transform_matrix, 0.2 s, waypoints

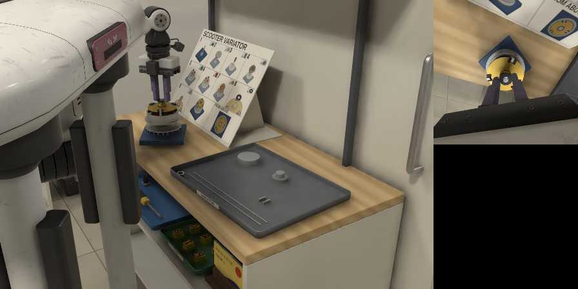R 773 -112 130, 0 -1 -100, -37 -93 1, 26. Base. Camera -541 -380 558, 91 8 -40, 8 -100 -1
matrix: 0.929 -0.371 0.002 0.773 -0.371 -0.929 -0.013 -0.112 0.007 0.012 -1.000 0.130; gripper: 0.026
base: 0.000 0.000 0.000

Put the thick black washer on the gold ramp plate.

matrix: 0.929 -0.371 0.002 0.773 -0.371 -0.928 -0.014 -0.112 0.008 0.012 -1.000 0.123; gripper: 0.017
